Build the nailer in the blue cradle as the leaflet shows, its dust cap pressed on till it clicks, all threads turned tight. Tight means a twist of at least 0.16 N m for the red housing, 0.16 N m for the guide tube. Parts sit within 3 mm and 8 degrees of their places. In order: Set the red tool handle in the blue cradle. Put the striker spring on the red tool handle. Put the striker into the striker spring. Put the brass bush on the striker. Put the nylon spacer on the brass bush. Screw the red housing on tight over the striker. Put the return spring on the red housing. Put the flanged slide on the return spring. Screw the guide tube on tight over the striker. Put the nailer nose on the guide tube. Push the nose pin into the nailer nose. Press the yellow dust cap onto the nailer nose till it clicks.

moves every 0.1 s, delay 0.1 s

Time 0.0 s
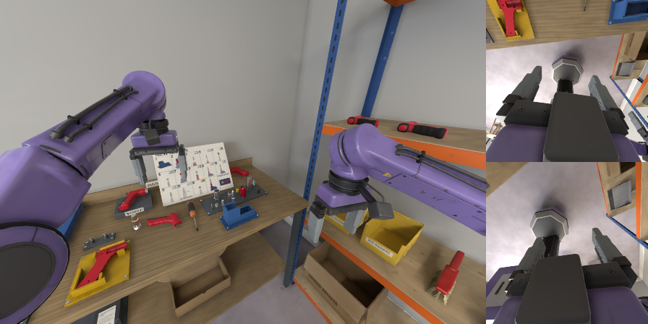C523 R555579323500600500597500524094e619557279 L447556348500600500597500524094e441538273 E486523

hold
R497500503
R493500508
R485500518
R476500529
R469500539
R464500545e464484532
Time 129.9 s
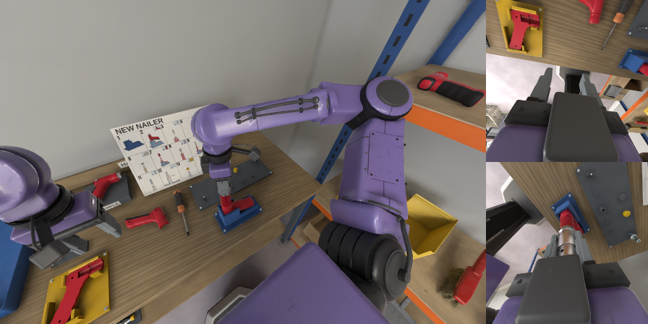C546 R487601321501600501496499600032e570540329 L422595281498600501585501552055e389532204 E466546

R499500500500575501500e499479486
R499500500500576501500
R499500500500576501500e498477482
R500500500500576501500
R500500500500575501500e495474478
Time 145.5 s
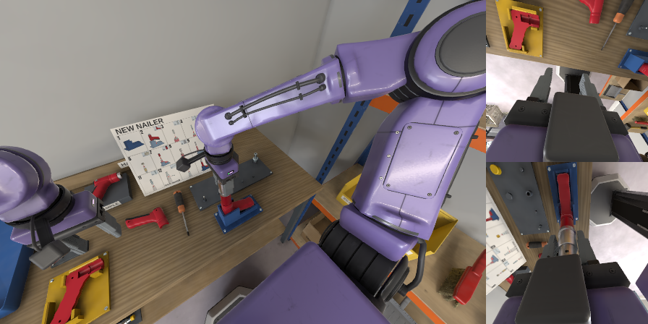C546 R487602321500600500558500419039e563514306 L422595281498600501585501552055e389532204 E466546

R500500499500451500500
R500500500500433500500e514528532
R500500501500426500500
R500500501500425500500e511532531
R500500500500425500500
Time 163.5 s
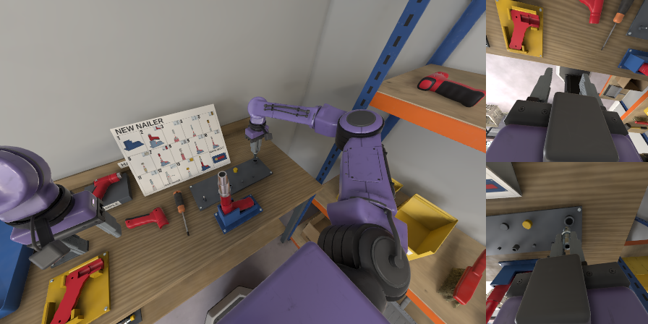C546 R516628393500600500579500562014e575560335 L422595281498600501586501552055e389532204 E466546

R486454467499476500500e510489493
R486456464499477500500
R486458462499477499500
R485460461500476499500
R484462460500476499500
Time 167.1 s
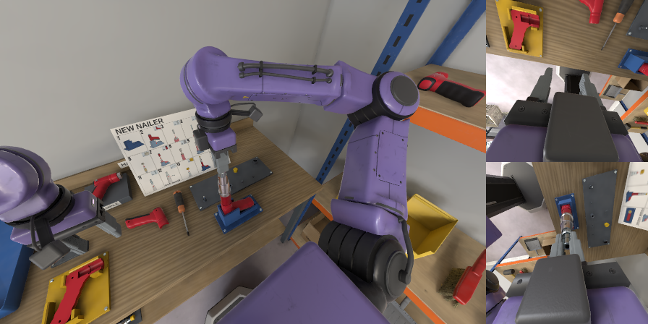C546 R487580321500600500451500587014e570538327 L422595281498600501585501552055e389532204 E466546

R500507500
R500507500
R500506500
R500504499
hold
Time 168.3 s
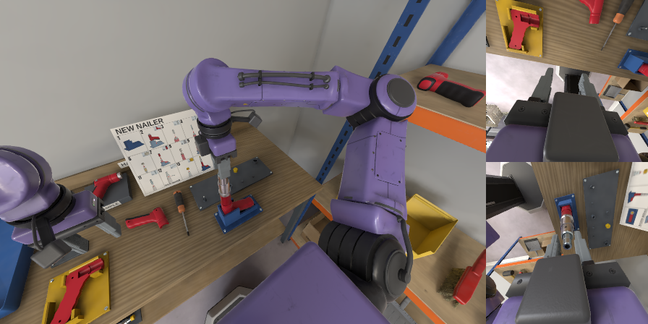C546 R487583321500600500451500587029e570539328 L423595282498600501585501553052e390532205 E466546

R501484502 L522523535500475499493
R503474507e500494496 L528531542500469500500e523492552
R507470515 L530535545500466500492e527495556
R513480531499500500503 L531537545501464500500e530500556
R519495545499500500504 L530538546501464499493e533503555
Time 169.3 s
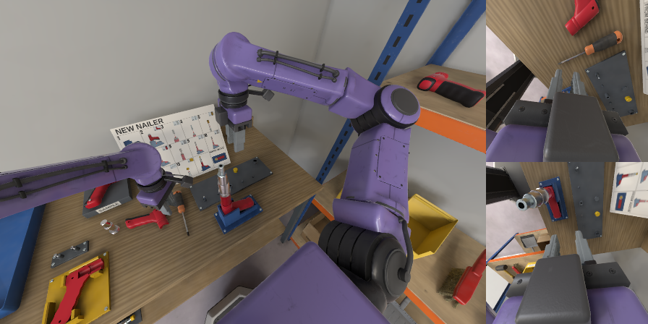C546 R496578342500600499451501587033e576545329 L443619313499600498519502598020e413532245 E466546

R523531554 L530538545502464499500
R523533554 L529537545502465500500e542537538
R523534555 L528535543501467500500
R523534554 L523527535501474500500
R522534554 L517518525501481500500
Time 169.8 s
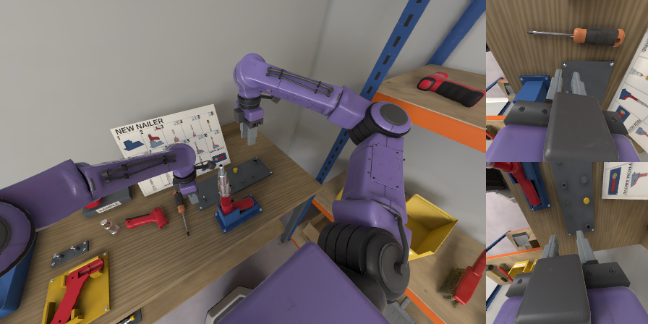C546 R507593367500600499451501587037e580555331 L457637333500600499463501593020e431545263 E466546

R522533551 L509509514
R520531548e492516508 L504504506501495500500
R516525539
R511518529
R505509516
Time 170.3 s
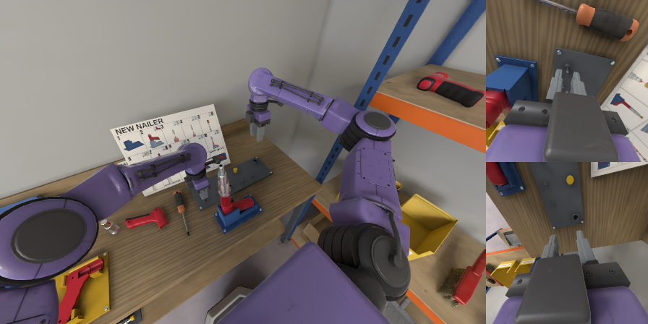C546 R516606389500600499451501587037e578561334 L461642340500600500448500585020e438553267 E466546

R502503507
L500499499
hold
hold
hold
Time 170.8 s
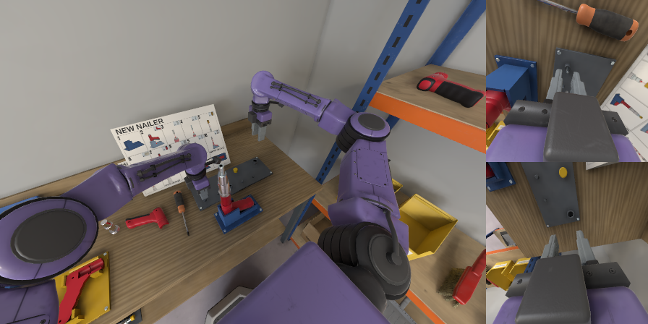C546 R518609393500600500451500587037e577562334 L461642340500600500448500585020e438553267 E466546

hold
L499506500
L498513500
L498518500
L499517500
L500512500
L500507499501500500479
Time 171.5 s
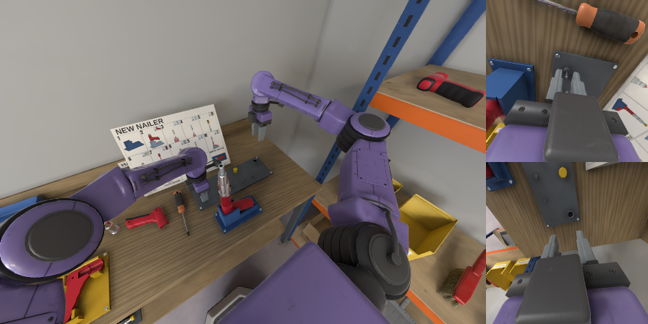C546 R518609393500600500451500587037e577562334 L461647340500600500448500585020e438556268 E466546

hold
L500500500
hold
L500499500
L500493500
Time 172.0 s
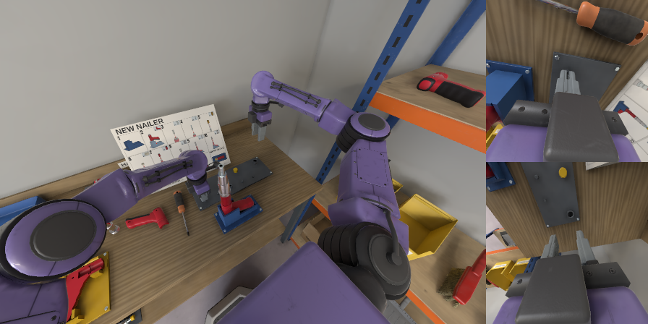C546 R518609393500600500451500587037e577562334 L461648340500600500448499585003e438556268 E466546

L500485500500500498500
L502475500504500492500e481483491
L504468500509500485500
L506463499513500480500
L507461497514500477500
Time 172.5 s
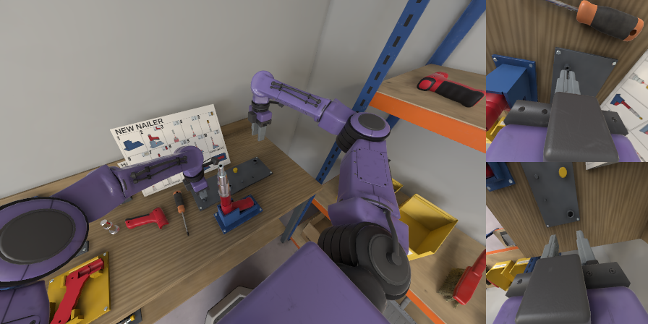C546 R518609393500600500451500587037e577562334 L461642340507600504447500585003e433551266 E466546

L509461494514500476500
L509461493514500475500
L510462491515500475500e447498468
L509462489515500476500e447506467
L509463487515500476500e449513467
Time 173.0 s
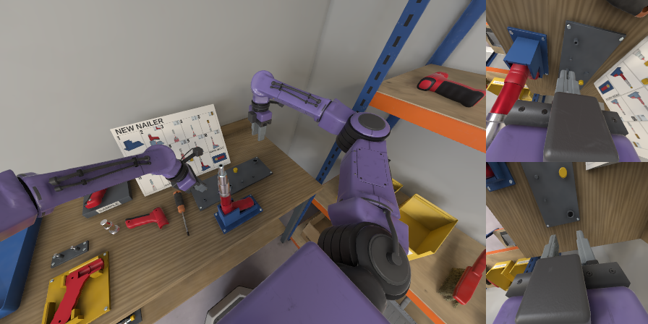C546 R518609393500600500451500587037e577562334 L465625338539589525447500585003e413543254 E466546

L509463486514501476500
L510464484514501475500
L510464483514500475500
L510465481515500475500
L510465479515500476500
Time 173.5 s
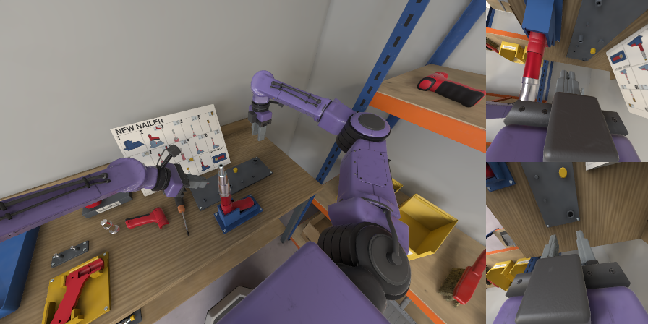C546 R518609393500600500451500587037e577562334 L469610332566562541447500585003e393550240 E466546

L510467477515500476500
L510468476515500476500
L510471474515501475500
L510474472514501476500
L508481474512501479500
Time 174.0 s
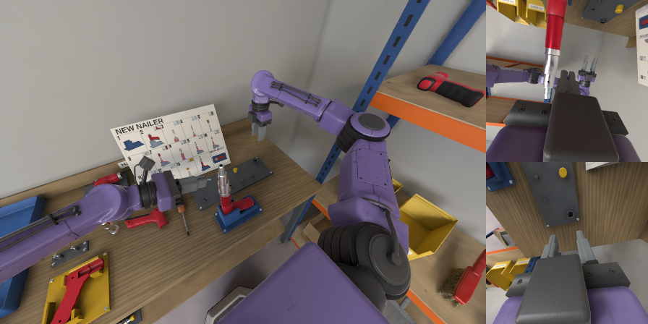C546 R518609393500600500451500587037e577562334 L473595322582526551447499585003e380570226 E466546

L506487478510500483500
L504493487506500489500
hold
hold
hold
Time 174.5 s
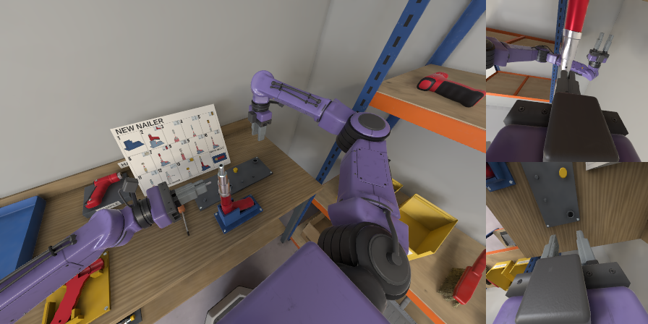C546 R518609393500600500451500587037e577562334 L476589314585500553447500585003e379590218 E466546

hold
hold
L502500501
L504500502
L506500503500501500500e503503507
L507499503e503504507
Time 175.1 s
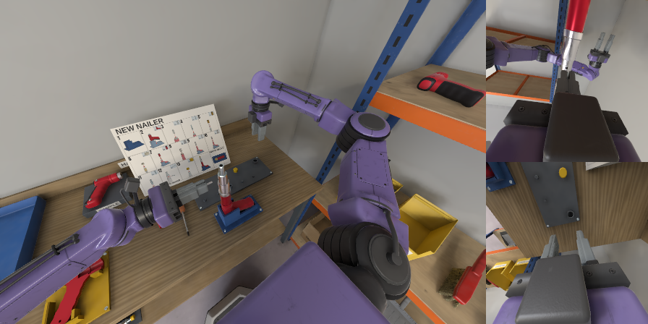C546 R518609393500600500451500587037e577562334 L477590315585500553447500585003e379590219 E466546

L507499503e503504507
L506499504e503500508
L505500504
L506500504
L506500503
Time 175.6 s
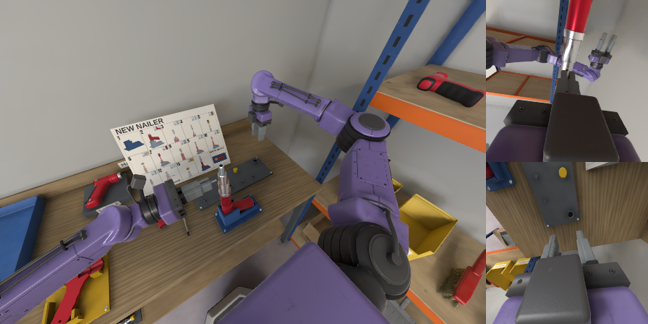C546 R518609393500600500451500587037e577562334 L479589316585500552448500585003e380591221 E466546

L507500503
L506500504
L506500504
L506500504
L507500503
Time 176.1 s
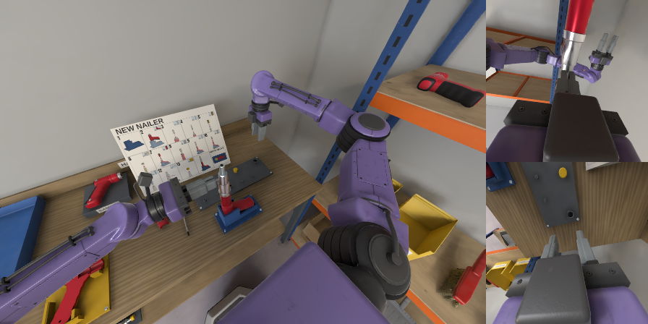C546 R518609393500600500451500587037e577562334 L482590318585500552448500585003e382591224 E466546

L506500503
hold
hold
hold
L500499500500500500510
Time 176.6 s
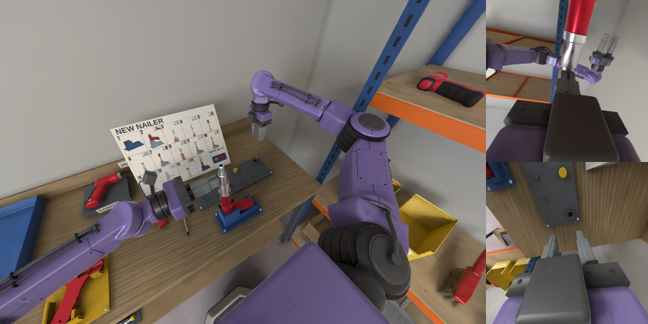C546 R518609393500600500451500587037e577562334 L484590319585500552448500585003e382591227 E466546

hold
hold
L499500499
L496500497
L494500496
L493500496
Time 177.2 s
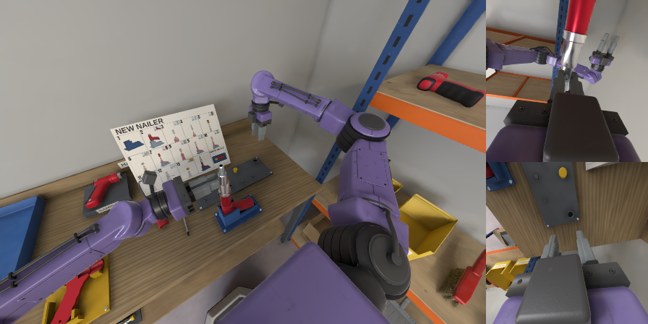C546 R518609393500600500451500587037e577562334 L483589319585500552448500585013e382590226 E466546

L494500496
L494500496
L496500497
hold
hold
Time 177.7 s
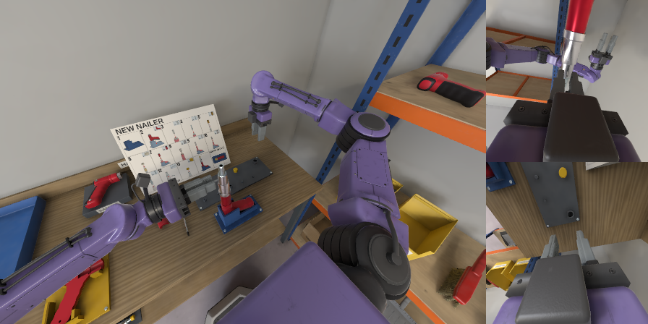C546 R518609393500600500451500587037e577562334 L481589317585500552448500585013e381590223 E466546

L500500500501501500486
hold
L500500500500500500500
hold
hold
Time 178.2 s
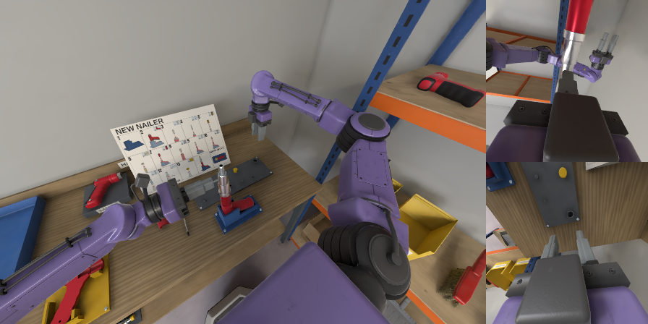C546 R518609393500600500451500587037e577562334 L481590317586500551449500586000e381591223 E466546

L502500501
L504500502
L506500503
L506500504
L506500504
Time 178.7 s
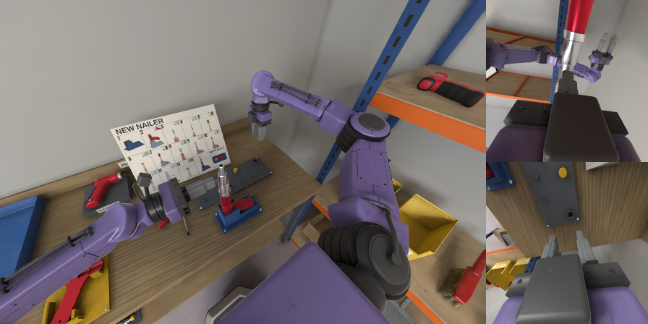C546 R518609393500600500451500587037e577562334 L482590318586500552448500586000e381590224 E466546

L505500504
hold
hold
hold
hold
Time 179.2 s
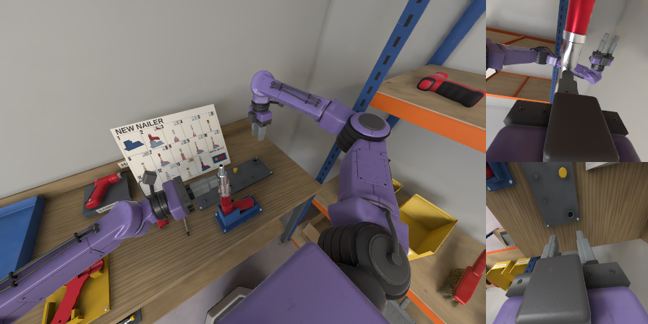C546 R518609393500600500451500587037e577562334 L483590319585500552448500585000e382590226 E466546

R495502498 L493499495500500500510
R489505495 L484500489500500500518
R478516490 L468499479
R470527486 L455499469500500500522e486503448
R464539484 L449497459
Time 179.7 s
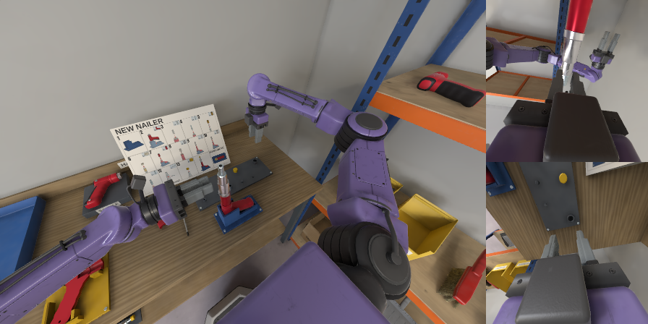C546 R513612391500600500451500587037e576562335 L477589315585500552448500585032e380590221 E466546

R463545483 L450497452500501500522
R464548484 L454495448
R466550484e480516508 L459495448500501500508
R470550487e481519507 L468495457
R475549488 L477496468
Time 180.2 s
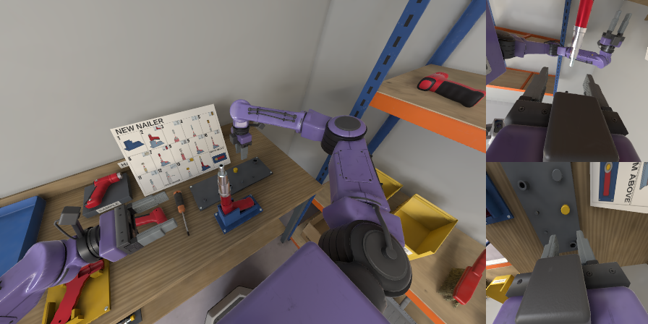C546 R498631385500600500451501587037e568566338 L457588295585500552448500585070e376588192 E466546

R483541493 L488497483
R490530496
R496517499
hold
L500500499
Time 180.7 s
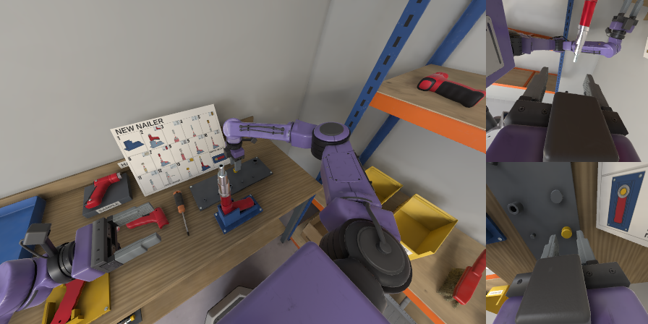C546 R492645382500600500451500587037e563572340 L452587289586500552448500586070e378584181 E466546

hold
hold
R500506500
R500512500
R500518499
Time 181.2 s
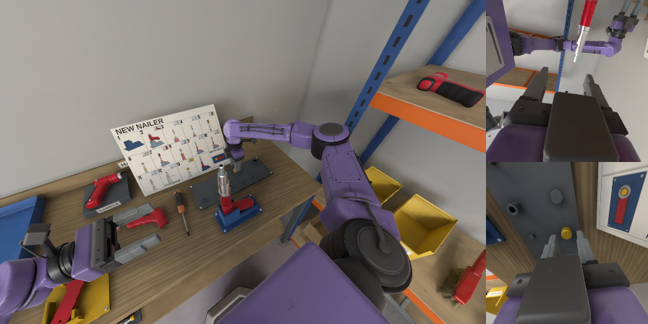C546 R492646382500600500451500587037e563573340 L452587289586500552448500586070e378584181 E466546

R500517500
R500513500
R501508500
hold
hold
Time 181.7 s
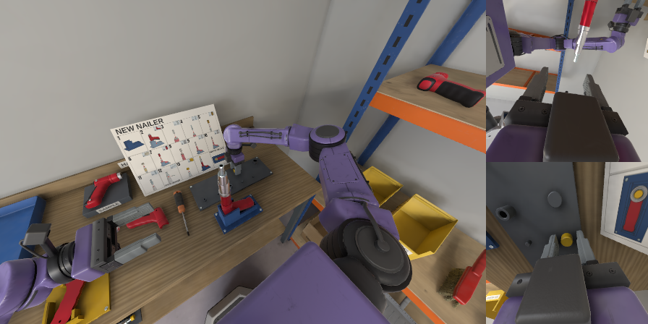C546 R492652382500600500451500587037e561575340 L452587289586500552448500586070e378584181 E466546

hold
R500499500500500500462
hold
hold
hold
R500499500
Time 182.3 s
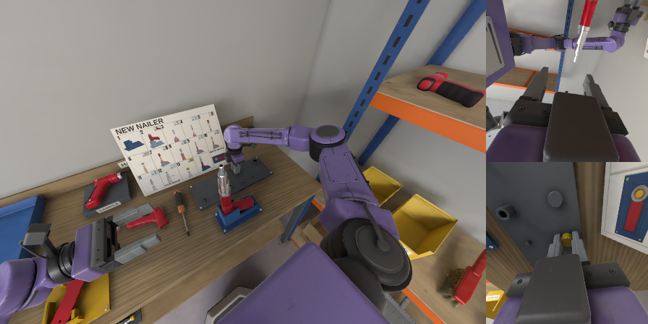C546 R492652382500600500451500587021e562575340 L452587289586500552448500586070e378584181 E466546

R500492500
R500482500
R500464499e505488499
R500450496e508485498
R499439493
R499435489
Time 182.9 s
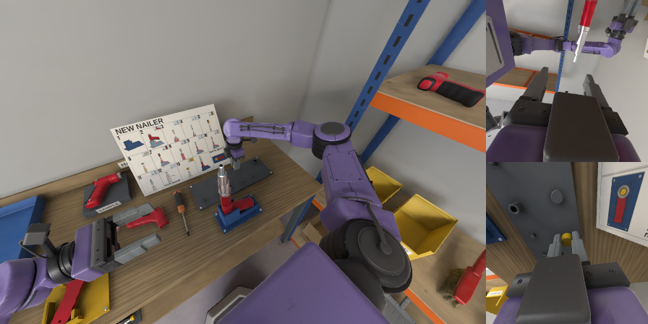C546 R492642381500600500451500587021e563571339 L452587289586500552448500586070e378584181 E466546

R499434485
R498434481
R498436477e505475494
R498437472e505476493
R497440467e505476492
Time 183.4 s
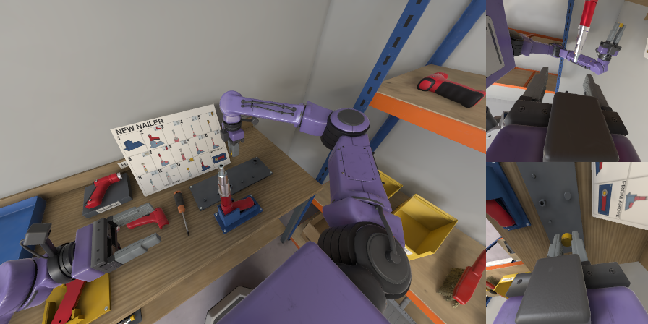C546 R492615375499600500451499587021e567560337 L452587289586500551449500586070e378584181 E466546

R497442463e504474491
R496445459e503473490
R496448455e502474490
R496453450
R496457446
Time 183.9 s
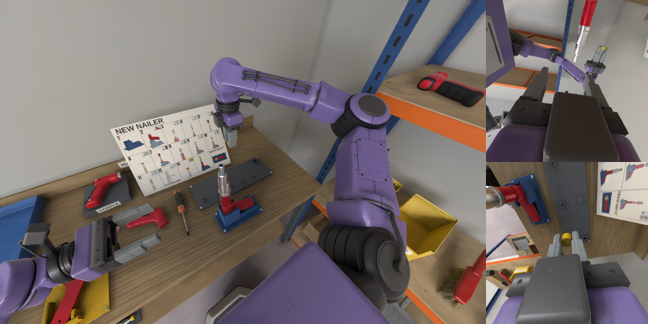C546 R490590360499600501451499587021e569549333 L452587289586500551449500586070e378584181 E466546

R495462443
R495466440
R494474438
R495481439
R496491450e497486492
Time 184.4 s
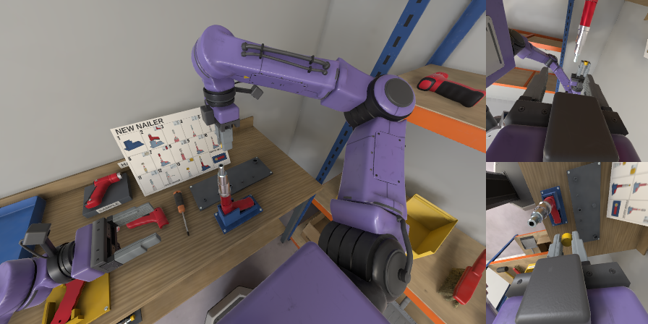C546 R488575338500600501451499587021e570538328 L452587289586500551449500586070e378584181 E466546

R497498464e497493496
R498502480
hold
hold
hold
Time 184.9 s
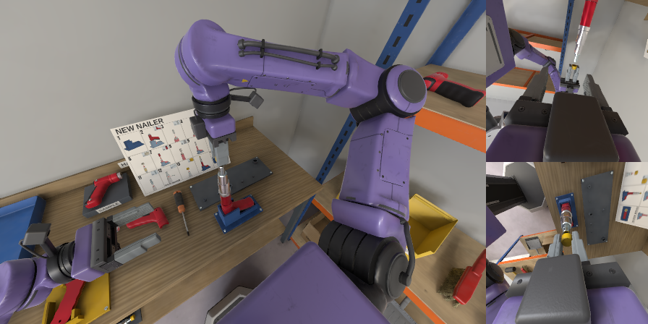C546 R487572321500600500451500587021e569535325 L452587289586500552448500586070e378584181 E466546

R500506499
R500512500
R500517500
R500516500
R500515500
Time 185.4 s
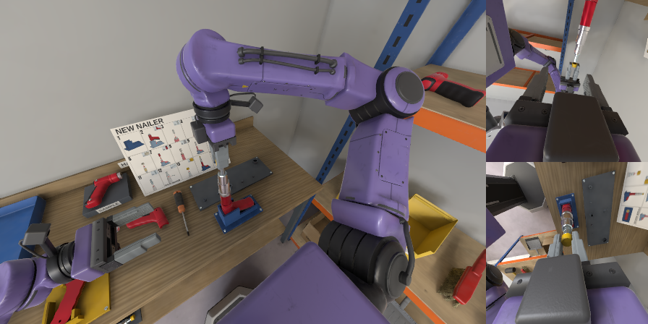C546 R487575321500600500451500587021e569536326 L452587289586500552448500586070e378584181 E466546

R500513500
R500511500
R500508500
R501510500
R500511501
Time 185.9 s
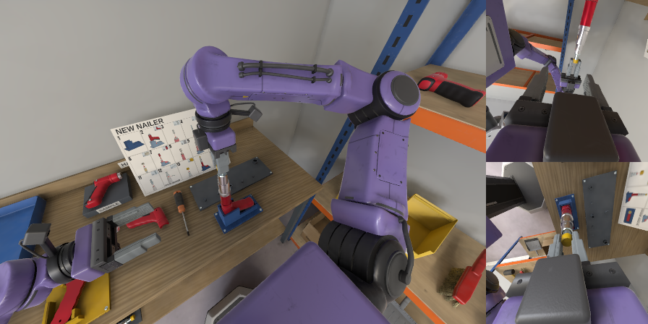C546 R487579321499600500451500587021e570537327 L452587289586500552448500586070e378584181 E466546

R500511501
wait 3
R500507501
R500504501
R500500501
R500498501
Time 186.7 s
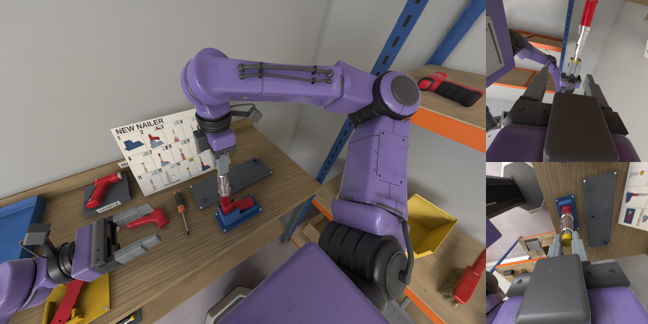C546 R487580321499600500451499587021e570537327 L452587289586500552448500586070e378584181 E466546

R500497501
hold
hold
hold
hold
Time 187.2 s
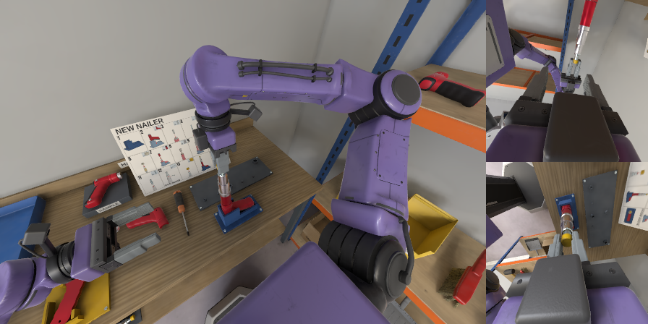C546 R487579321500600500451500587021e570537327 L452587289586500552448500586070e378584181 E466546

R501500499
R501501499
hold
R500500500500500500520
hold
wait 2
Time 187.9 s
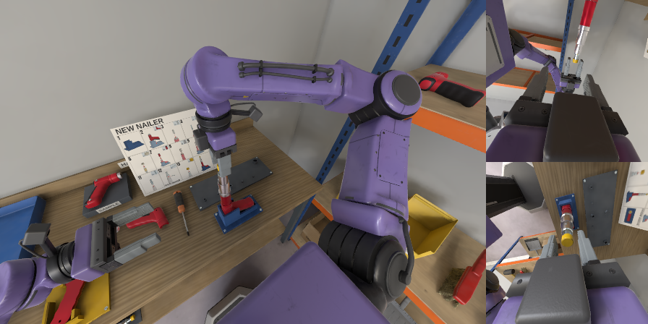C546 R487579321500600500451500587041e570537327 L452587289586500552448500586070e378584181 E466546

R500499500
R500492500e499499500
R502483501500500500513e500496498
R512471508e508495494
R524465517500500500514e518496490
R539468527e529504489
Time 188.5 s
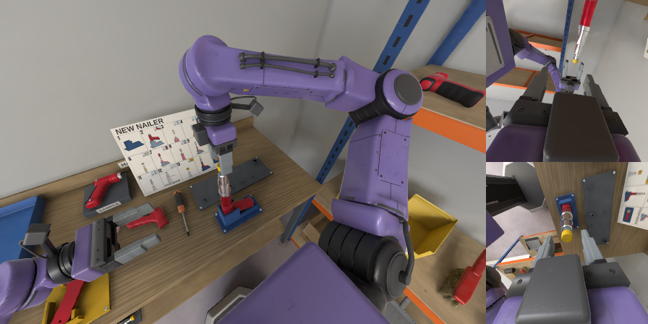C546 R488575322500600500451500587054e570536326 L452587289586500552448500586070e378584181 E466546

R549476535e535511490
R555486539e538519492
R554492539
R545497532
R532499523
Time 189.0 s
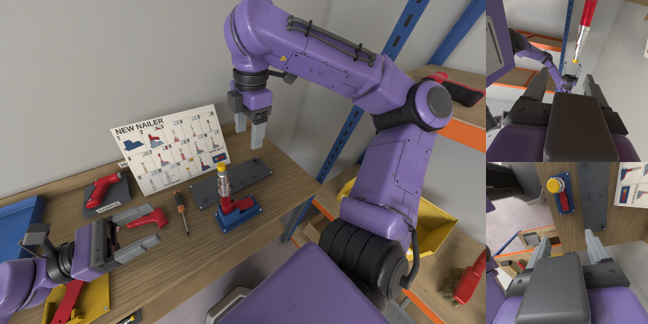C546 R505565334499600500451500587068e584541322 L452587289586500552448500586070e378584181 E466546

R518500512
hold
hold
hold
hold
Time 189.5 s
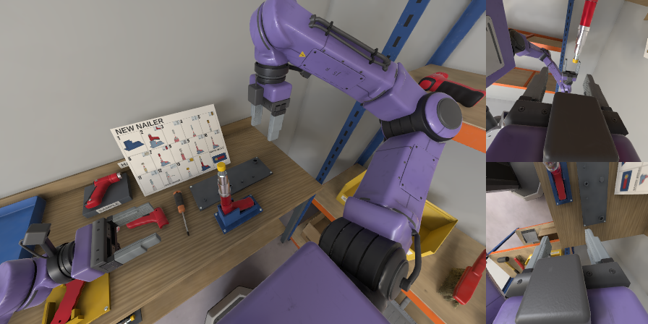C546 R516565341499600500451500587068e589544320 L452587289586500552448500586070e378584181 E466546

hold
hold
hold
hold
hold
